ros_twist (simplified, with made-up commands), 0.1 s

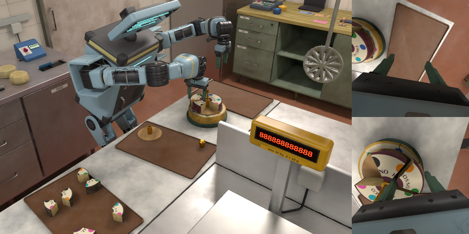R 407 134 104, 0 0 -100, -100 -8 0, 73. L 427 384 212, 0 0 -100, 1 100 0, 81. Base. Camera 1158 -1268 1003, -45 71 -54, 85 53 -1

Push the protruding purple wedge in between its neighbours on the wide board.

right_twist: {linear: {x: -0.005, y: 0.000, z: 0.039}, angular: {x: -0.03, y: -0.47, z: -0.09}}
right_gripper: {position: 0.073}
left_twist: {linear: {x: 0.000, y: 0.000, z: 0.000}, angular: {x: 0.00, y: 0.00, z: 0.00}}
left_gripper: {position: 0.081}
cmd_vel: {linear: {x: 0.000, y: 0.000}, angular: {z: 0.00}}
